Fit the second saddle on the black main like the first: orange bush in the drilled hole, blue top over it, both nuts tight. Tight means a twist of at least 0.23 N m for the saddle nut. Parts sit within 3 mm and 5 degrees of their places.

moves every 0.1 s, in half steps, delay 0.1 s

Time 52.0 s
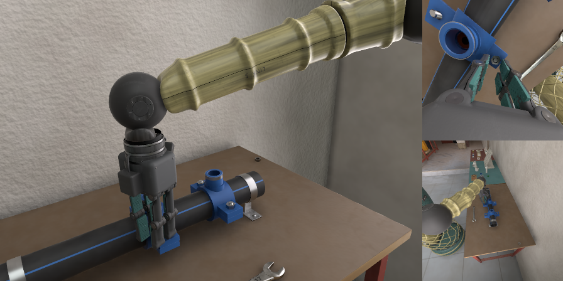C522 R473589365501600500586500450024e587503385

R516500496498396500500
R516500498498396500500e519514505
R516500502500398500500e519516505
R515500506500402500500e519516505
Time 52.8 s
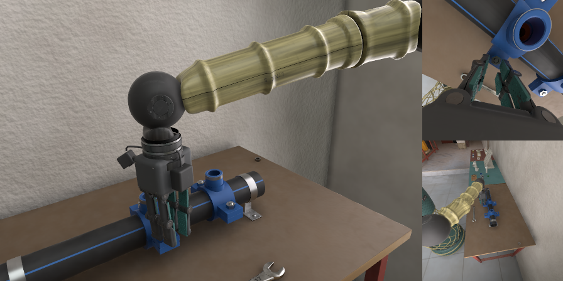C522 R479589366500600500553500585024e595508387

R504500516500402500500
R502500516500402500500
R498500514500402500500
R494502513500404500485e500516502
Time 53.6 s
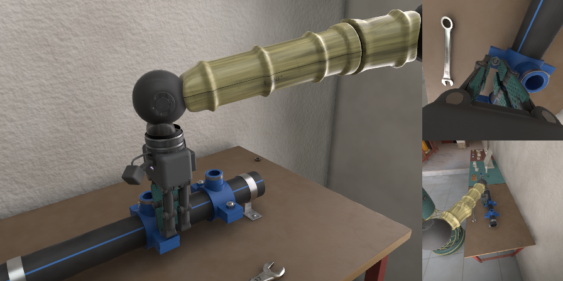C522 R479589371500600500444500583016e597513388

R503500493500530500500
R504500487500570500500
R504500483500592500500e502494500
R501500482500598500500
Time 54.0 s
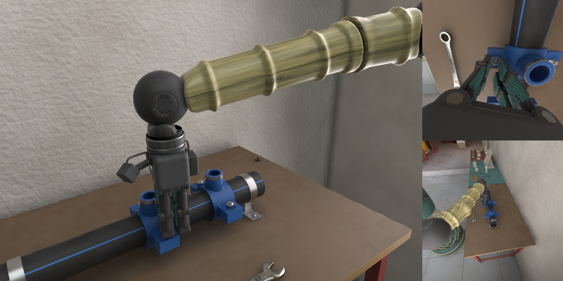C522 R480589370500600500476500597016e597511388

R499500482500598500500
R495500482500598500500
R493500483500598498500e488492498
R490500485498598498500e486498498
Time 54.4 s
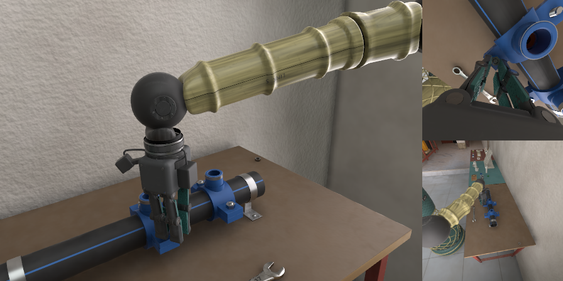C522 R480589367500600501548499588016e596509387

R488500488498598500500
R486500490500598500500
R485500492500600500500
R483500494500600500500e483494496
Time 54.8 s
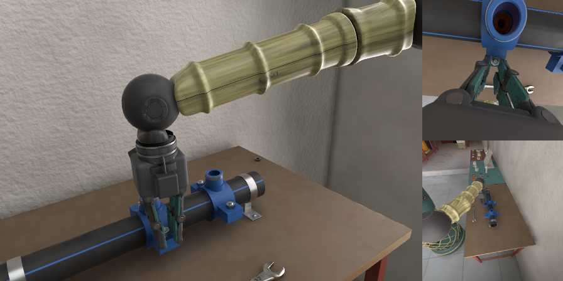C522 R477589364501600501595499531016e592506386

R484500498500600500500
R484500500500604500500
R484500504500604500500
R485500508500606500500e485492496
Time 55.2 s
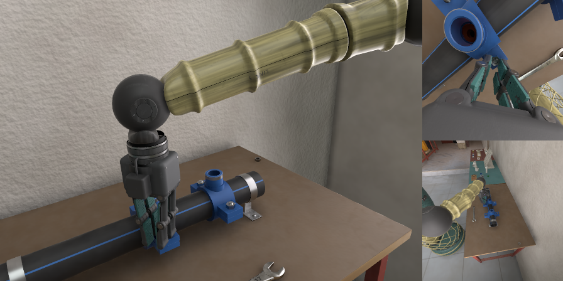C522 R473589365501600500589500455016e588504385

R489500508500590500500
R495500505500548500500
R498500500
hold
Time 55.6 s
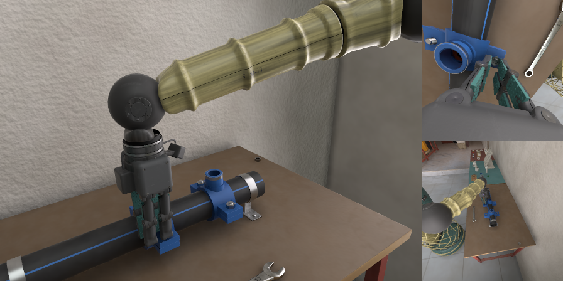C522 R472589366501600500556500417016e586502385

hold
R498500498500500500510
R498500498500500500508
hold
hold
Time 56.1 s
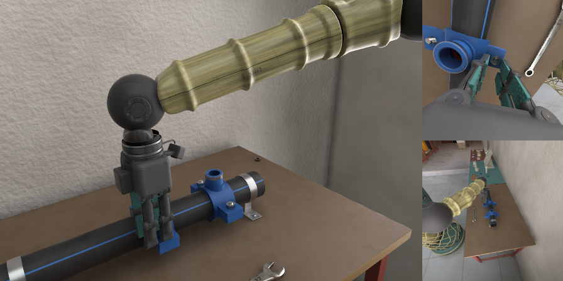C522 R471589366501600500556500417024e586502384

R504498497500482500500
R507496493500442500500
R511496490500408500500
R515498492500398500500e515518506
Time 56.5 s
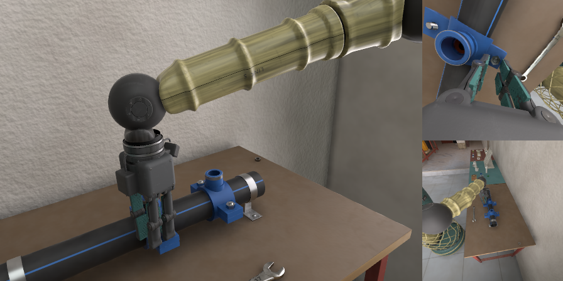C522 R472589365501600500577500437024e587502385

R515500494500396500500
R516502496498398500500
R516498500498398500500
R516498502500400500500e519514505
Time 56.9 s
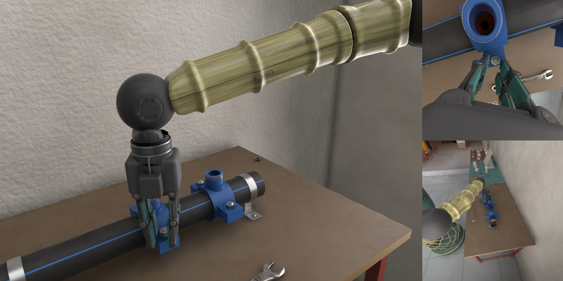C522 R476589364501600500599499510024e590505386

R515500506500402500500e519516505
R511502508500402500500e515514504
R510500511500400500500e517510504
R508500513500400500500e517510504
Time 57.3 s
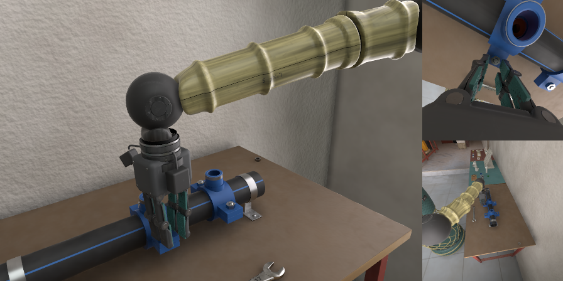C522 R479589366500600500565499576024e594508387

R506500513500404500500e510510503
R504500516500404500500e510510503
R500500516500402500500e508512503
R496502515500400500500e502512502
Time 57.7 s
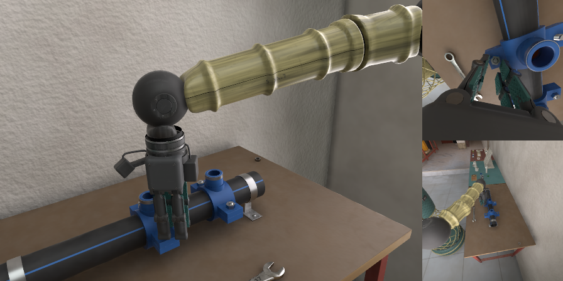C522 R480589369500600500497500600024e597510387

R494504513500406500485e502510502
R497502507500440500500e498506500
R498500502500478500500
hold
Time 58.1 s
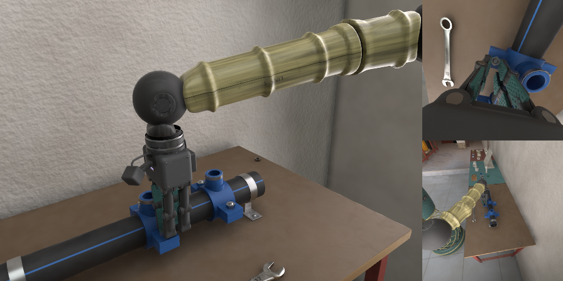C522 R479589371500600500445500583016e597513388

R500498498500504500500
R503498492500538500500
R504500487500576500500
R504500483500594500500e502494500
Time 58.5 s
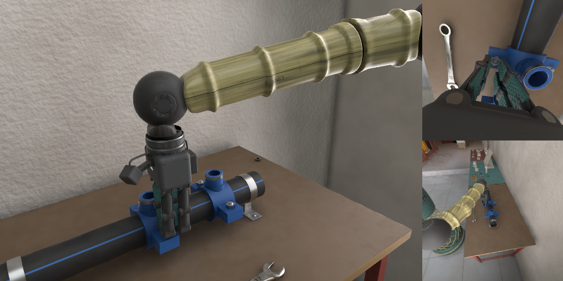C522 R480590371500600500462500592016e597512388

R501500482500598500500e500496500
R497500482500598500500e496490499
R495498482500598500500e490490497
R491498483498598500500
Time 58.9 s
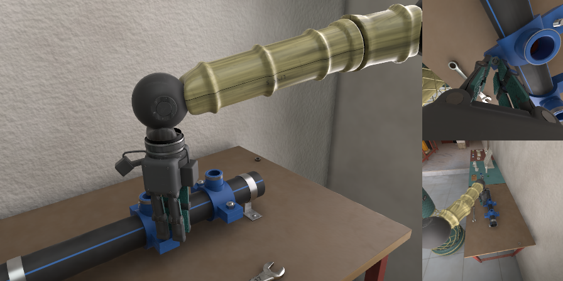C522 R480590367500600501535499594016e596510387

R490498485498596500500
R488500488500598500500
R486500490500598500500e481496497
R483498492498600500500
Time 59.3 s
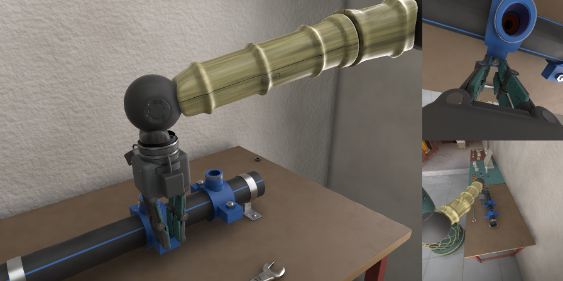C522 R478590365500600501589499545016e593507387

R483498496498602500500
R484500498500602500500
R484500502500602500500e485490496
R485500506500604500500e485492496
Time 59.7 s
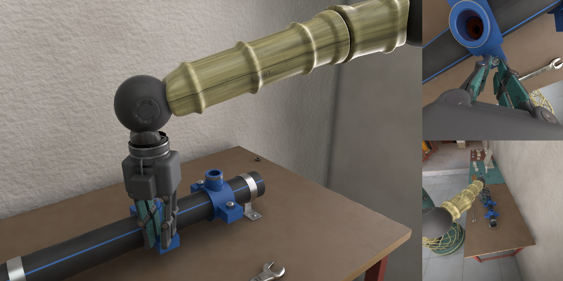C522 R474590364501600500595499470016e589505386

R485500508500606500500e487490496
R489500508500582500500
R494500503500538500500
hold
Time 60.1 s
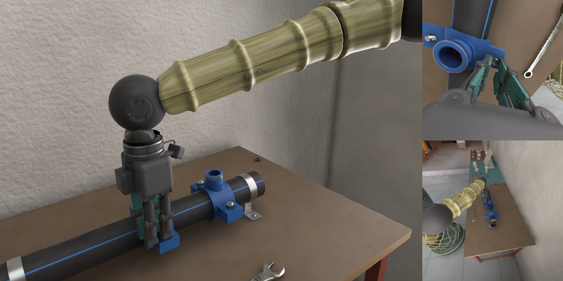C522 R472590366500600500557500418016e586503385

hold
R500500498500500500510
R500500498500500500508
hold
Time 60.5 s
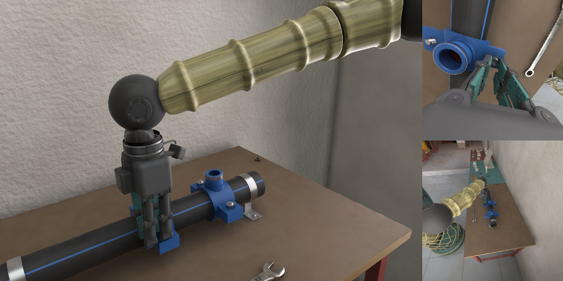C522 R472590366500600500555500417021e586503385

hold
R500498500500492500500
R503496495500454500500
R510496488500414500500
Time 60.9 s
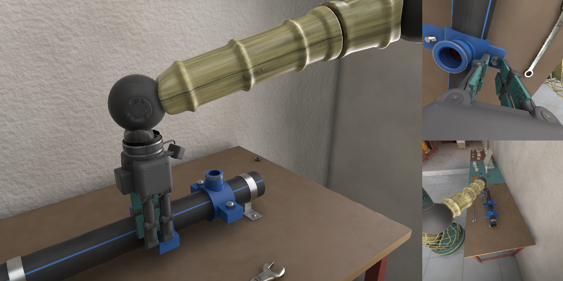C522 R472589366500600500561499421024e586503385

R515498490500398500500e515516506
R515500494500396500500e515518506
R516500496500398500500e519514505
R516498498500398500500e521510505
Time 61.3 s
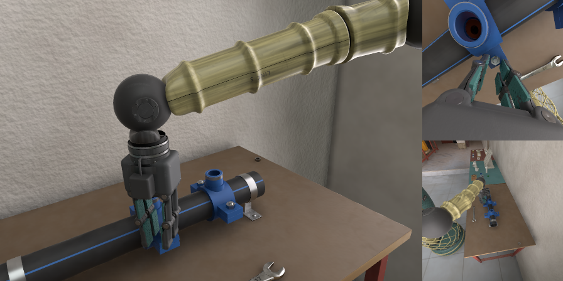C522 R475589364501600500599499485024e589505386

R516498502500398500500e521510505
R515500506500400500500e521512505
R513502508500400500500e515514504
R509500509500402500500e517510504
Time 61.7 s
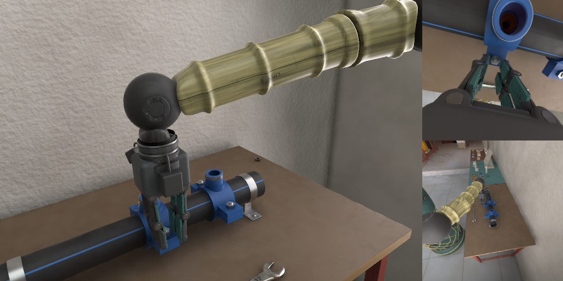C522 R478589365500600501582499558024e593508387

R508500511500402500500e517510504
R508500513500402500500e510512503
R504500516500402500500e510510503
R500500516500402500500e504508501
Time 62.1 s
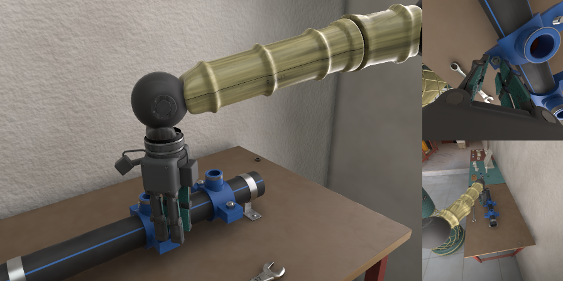C522 R480589368500600501520499598024e596510387

R498500514500402500500e502512502
R496502513500402500485e500516502
R496504511500428500500e496510501
R497502505500468500500
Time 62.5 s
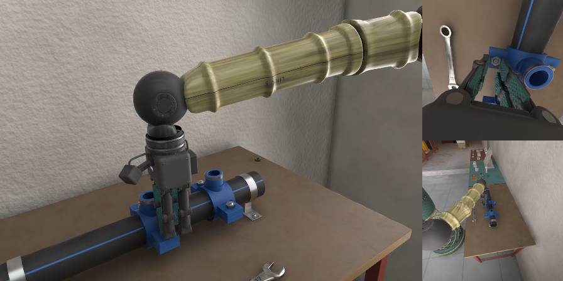C522 R480589371500600500451500587017e597513388

hold
hold
R501500494500526500500
R504500487500566500500
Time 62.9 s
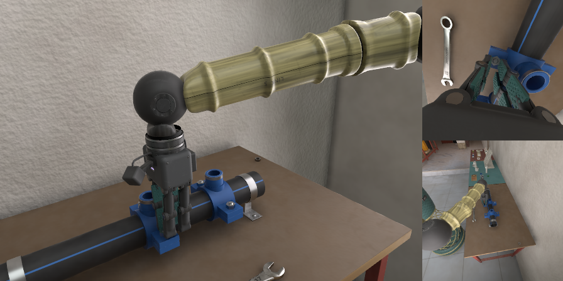C522 R480590371500600500446500584016e597513388

R504500483500592500500
R501500482500598500500e496494499
R499500482500598500500e494496499
R495500482500598500500e488494498
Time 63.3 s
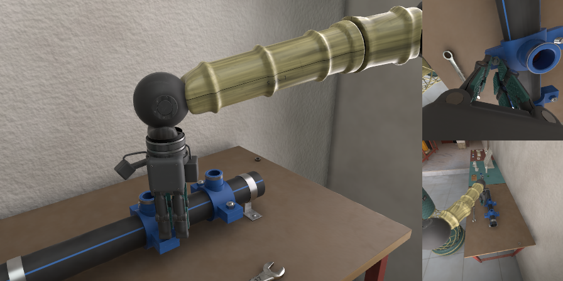C522 R480590368500600501511499599016e597511388

R491500483498598500500
R490500485498598500500
R488500488498598500500
R486500490498600500500e481494497
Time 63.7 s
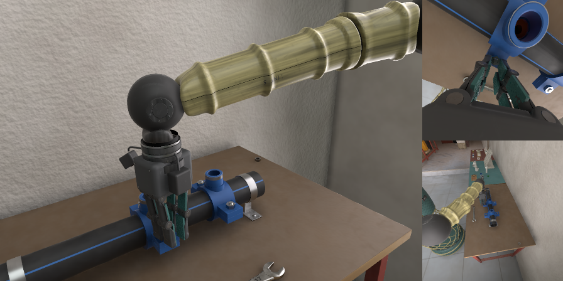C522 R479590365500600501576499566016e594509387

R485500492498600500500e481496497
R483500494498602500500e483492496
R484500498500602500500e483492496
R484500502500600500500
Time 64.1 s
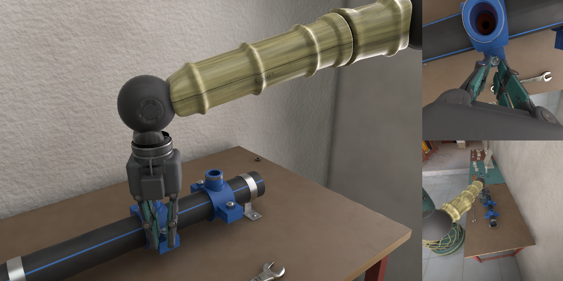C522 R475590364500600500600500494016e591506386

R484500504500602500500
R485500508500604500500
R487500508500594500500e492494497
R493500505500554500500e496498499
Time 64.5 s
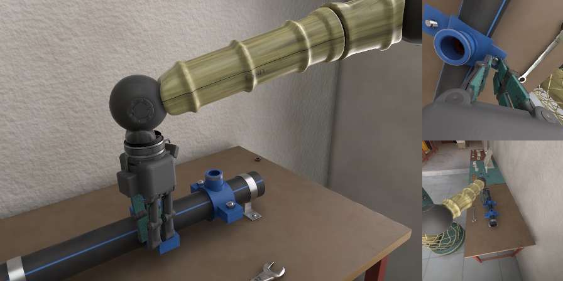C522 R472590366500600500567500426016e587503385

hold
hold
R500500498500500500510
R500500498500500500508
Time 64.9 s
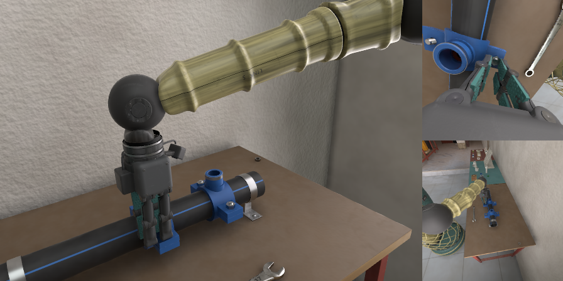C522 R472590366500600500555500417016e586503385

hold
hold
R500500500500498500500
R504500497500466500500
R509496491500424500500
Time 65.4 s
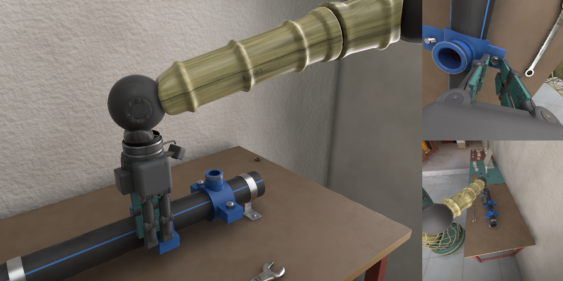C522 R472590366500600500556500417024e586503385

R512496488500400500500e515516506
R515498492500396500500
R516500496500396500500
R516500500500398500500
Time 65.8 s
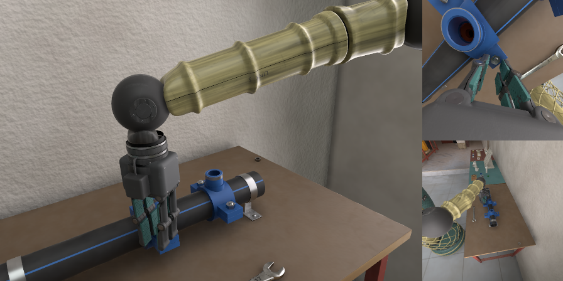C522 R474589364501600500595500470024e589506386

R516500500500398500500e521512505
R515500504500400500500e519516505
R513500506500402500500e521514505
R511500508500402500500e517512504
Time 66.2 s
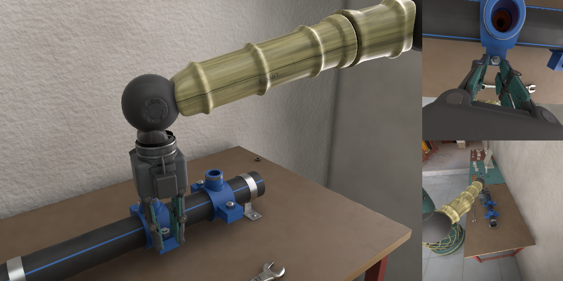C522 R478589365500600501589499545024e593508387

R510500511500402500500e512508502
R508498513500402500500e510512503
R504498516500402500500
R502500516500402500500
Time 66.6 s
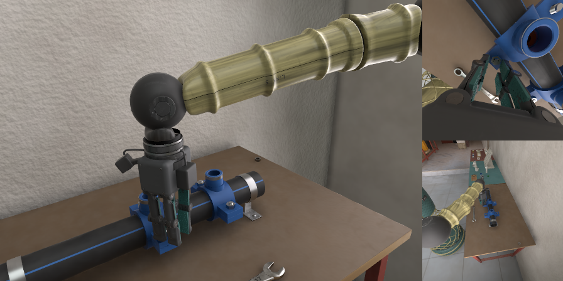C522 R480589367500600501535499594024e596510387

R498502514500402500500
R496504513500402500500e500514502
R496504511500418500485e500514502
R497502507500456500500
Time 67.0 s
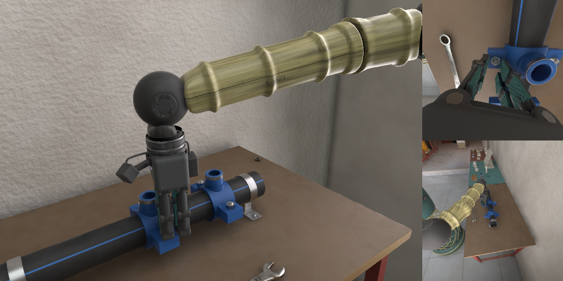C522 R480590370500600500462500592024e597513388

R498498502500486500500
R500498498
R501498496500516500500
R503498490500554500500
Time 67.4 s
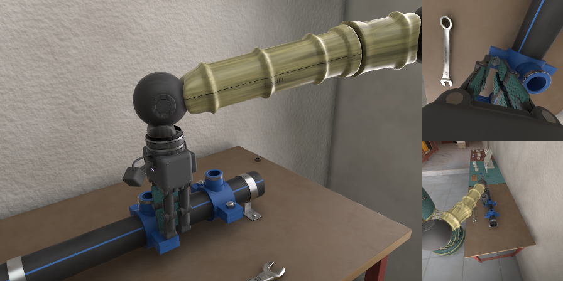C522 R479590371500600500444500583016e597513388

R504498485500586500500e498492498
R502498484500596500500e496496499
R499498482500598500500
R495498482500598500500
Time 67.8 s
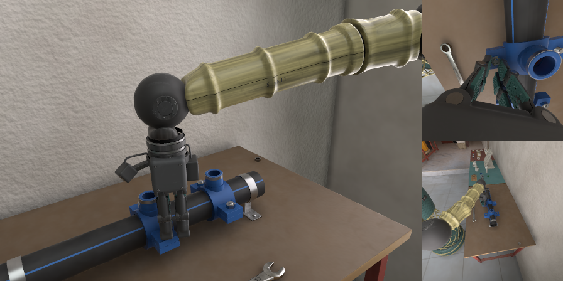C522 R480590369500600500496500600016e597512388

R493498483500598500500
R492498485500598500500e488494498
R488498488500598500500
R486498488498596500500
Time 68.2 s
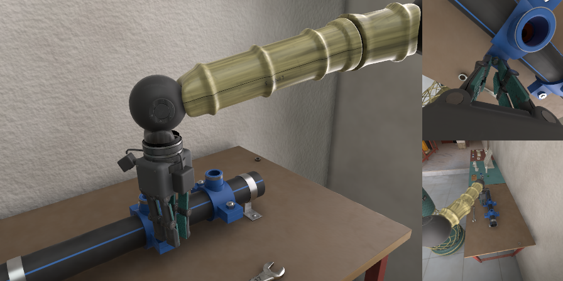C522 R479590366500600501565499576016e595509387

R485498492498598500500
R483498494500600500500e483490496
R483498496500602500500e481496497
R482498501500602500500
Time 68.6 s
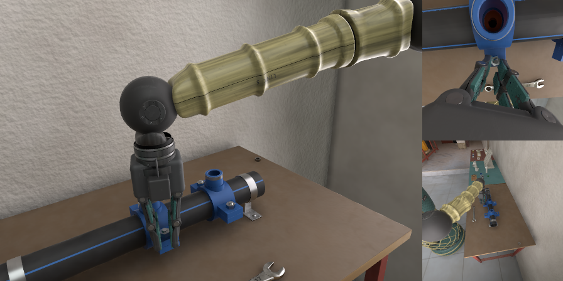C522 R476590364500600500599500510016e591507386

R484498504500604500500
R485498508500604500500
R487498510500600500500e487490496
R493498505500566500500e494500499
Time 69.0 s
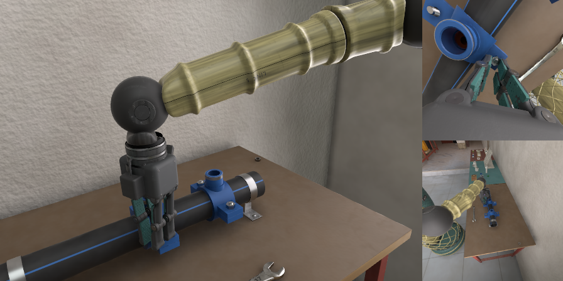C522 R473590365500600500577500436016e587504385

R496498501e500500500
hold
R500498498500500500500
hold
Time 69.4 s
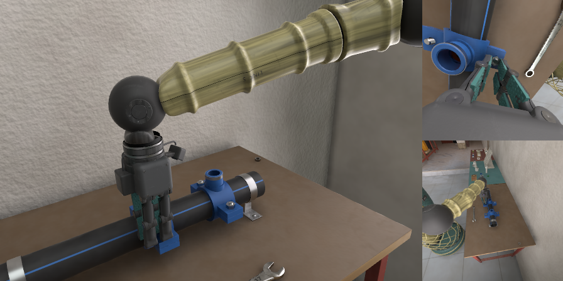C522 R472590366500600500555500417016e586504385

R500498498500500500510
R500498498500498500508
hold
hold
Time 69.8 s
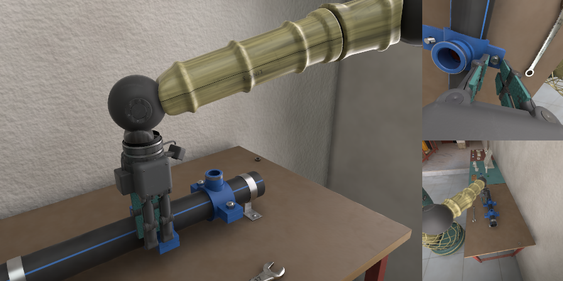C522 R472590366500600500556500417024e586504385

R500500500500496500500
R505498495500460500500
R511496490500416500500
R513498490500398500500e513512504
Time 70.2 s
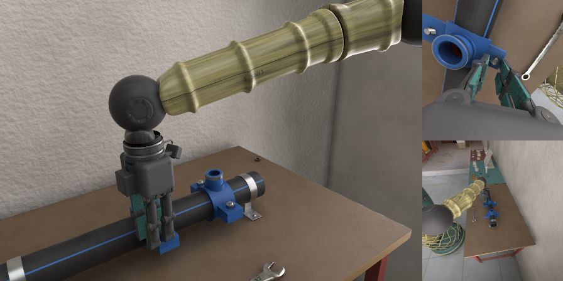C522 R472590365500600500572500431024e587504385

R513498492500396500500e517516506
R515500494500398500500e519512505
R516500498500398500500e519512505
R516500502500398500500e521512505
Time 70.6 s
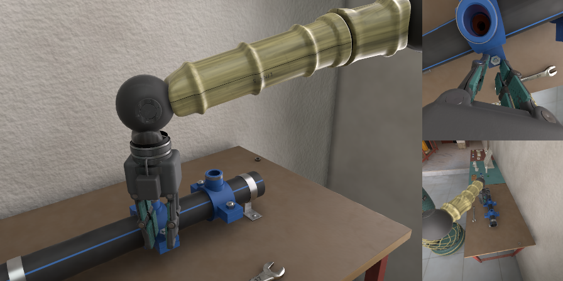C522 R476589364500600500600500502024e590506386

R515500506500400500500e517512504
R513500508500402500500e517510504
R511500508500402500500e517510504
R510500511500402500500e512508502
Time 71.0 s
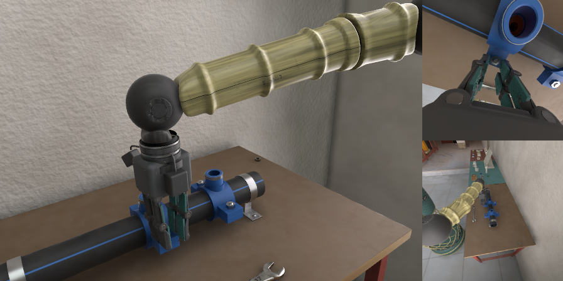C522 R479590365500600501571500571024e594509387

R506500513500402500500e510510503
R504498516500402500500e510510503
R502500516500402500500e508514503
R498502514500402500500
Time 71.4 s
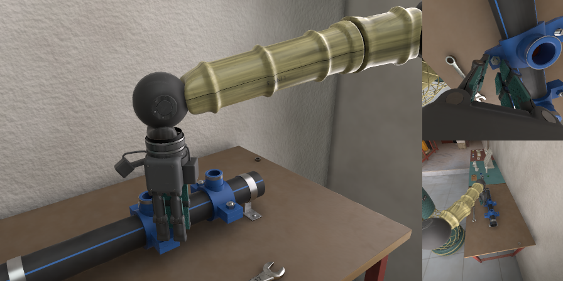C522 R480589369500600501504499600024e597511388

R494502513500402500500
R495502509500424500485
R499500504500462500500
R500500502
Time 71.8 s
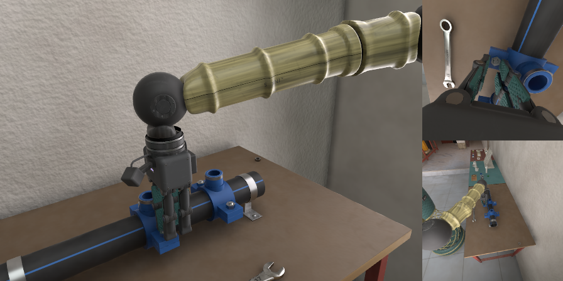C522 R479590371500600500445500584017e597513388

hold
hold
hold
R501500496500524500500
R504500489500564500500e502498500
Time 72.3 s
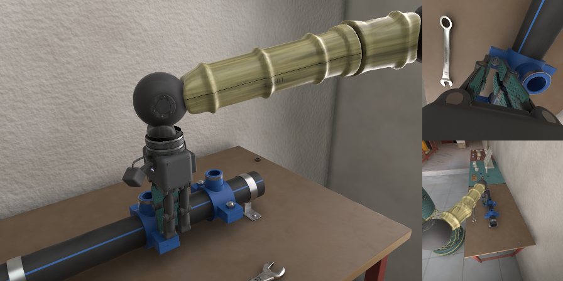C522 R479590371500600500444500583016e597513388

R504500485500590500500e502498500
R502500484500596500500e496494499
R499500482500598500500e496490499
R497500482500598500500e490490497
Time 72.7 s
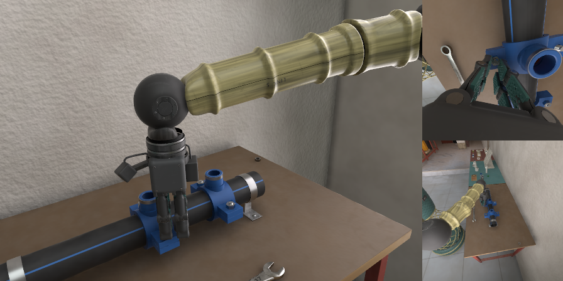C522 R480590369500600501500499600016e597512388

R493500483500596498500e488490498
R492500485498596498500e488492498
R490500485498598500500e483492496
R486500488500600500500e483492496
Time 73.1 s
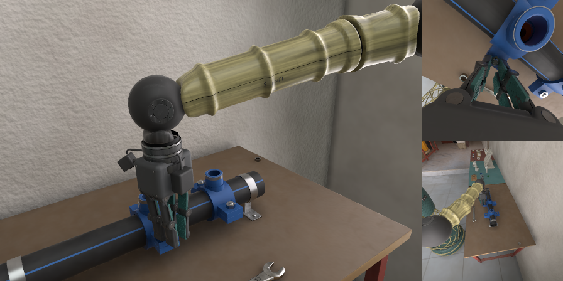C522 R479590366500600501568499574016e595510387

R485500492500600500500e481494497
R483500494498600500500
R483500496498602500500
R484500500500602500500
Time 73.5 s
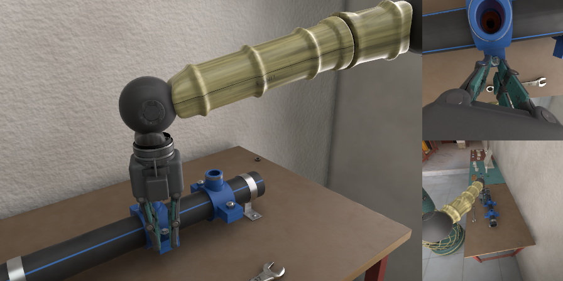C522 R476590364501600500600499506016e591508386

R484500504500602500500e485492496
R485500506500604500500e490496497
R487500510500606500500
R489500510500588500500
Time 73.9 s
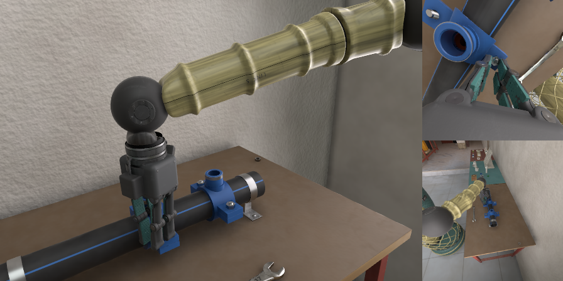C522 R473590365500600500575500434016e587505385

R495500505500546500500
hold
hold
hold
